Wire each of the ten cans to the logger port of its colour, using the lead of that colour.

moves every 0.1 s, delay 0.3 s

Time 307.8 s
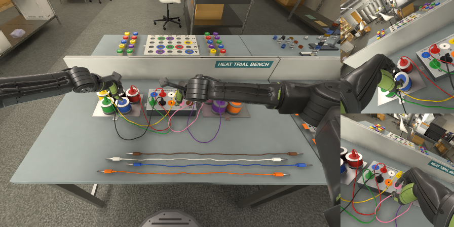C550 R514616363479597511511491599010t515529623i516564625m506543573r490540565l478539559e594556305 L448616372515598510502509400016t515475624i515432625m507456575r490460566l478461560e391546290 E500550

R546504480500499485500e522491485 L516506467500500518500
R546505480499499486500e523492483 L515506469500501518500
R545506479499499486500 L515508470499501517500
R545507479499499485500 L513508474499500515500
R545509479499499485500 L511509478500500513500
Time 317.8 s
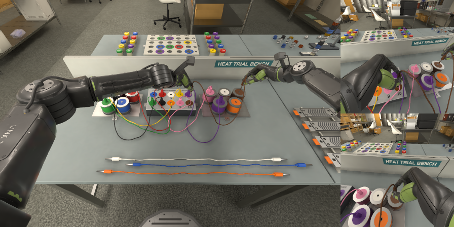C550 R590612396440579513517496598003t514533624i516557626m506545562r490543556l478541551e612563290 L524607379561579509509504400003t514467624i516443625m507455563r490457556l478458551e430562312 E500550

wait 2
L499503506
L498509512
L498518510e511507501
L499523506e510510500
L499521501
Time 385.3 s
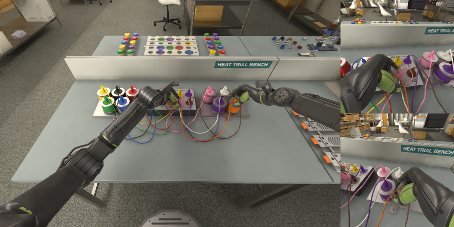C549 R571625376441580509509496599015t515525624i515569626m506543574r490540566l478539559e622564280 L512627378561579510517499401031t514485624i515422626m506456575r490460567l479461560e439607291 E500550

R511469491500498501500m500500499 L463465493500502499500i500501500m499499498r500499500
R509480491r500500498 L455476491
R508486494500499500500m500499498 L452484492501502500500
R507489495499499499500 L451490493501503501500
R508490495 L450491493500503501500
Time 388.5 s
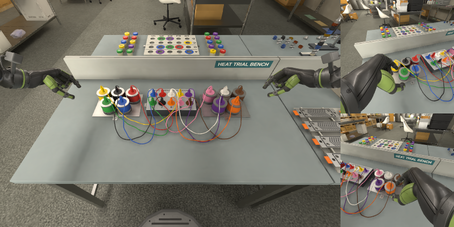C550 R595595361442582500500500600015t515525624i516568626m506544575r490541566l478539559e632554261 L410596360558582501501500400030t515484624i515423626m506456574r490460567l479461560e382583265 E500550

hold
hold
hold
hold
hold
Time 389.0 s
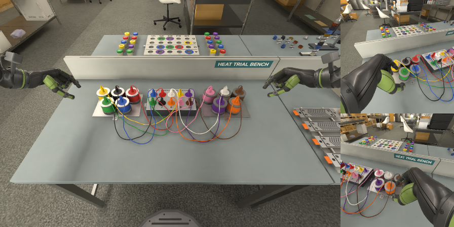C550 R595595361442582500500500600015t515525624i516568626m506544575r490541566l478539559e632554261 L410596360558582501501500400030t515484624i515423626m506456574r490460567l479461560e382583265 E500550

hold
hold
hold
hold
hold
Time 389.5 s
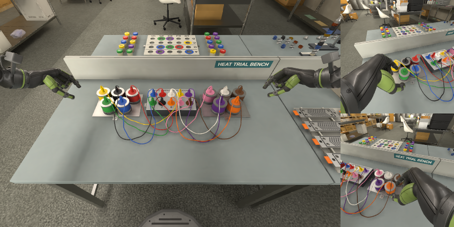C550 R595595361442582500500500600015t515525624i516568626m506544575r490541566l478539559e632554261 L410596360558582501501500400030t515484624i515423626m506456574r490460567l479461560e382583265 E500550

done
